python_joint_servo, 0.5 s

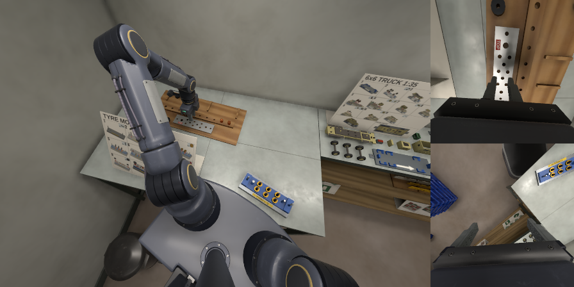R joints -16 -3 -39 97 -21 77 -4, 331 -430 1158, 1 0 -100, 29 96 0, 110. L joints 44 38 11 98 -38 39 -82, 407 450 867, 0 0 -100, 96 26 0, 24. Torso joints 582. Base. Head 35 61. Camera 25 37 1577, 39 27 -88, 57 -82 0
right.servo_j([-0.274, -0.052, -0.689, 1.693, -0.360, 1.348, -0.064])
right.gripper.move(0.110)
left.servo_j([0.762, 0.665, 0.193, 1.706, -0.664, 0.682, -1.423])
left.gripper.move(0.024)
torso.move(0.582)
base.move(0.000, 0.000, 0.000)
head.move(0.603, 1.073)

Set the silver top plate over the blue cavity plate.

left.servo_j([0.753, 0.775, 0.142, 1.682, -0.713, 0.588, -1.384])
head.move(0.601, 1.071)
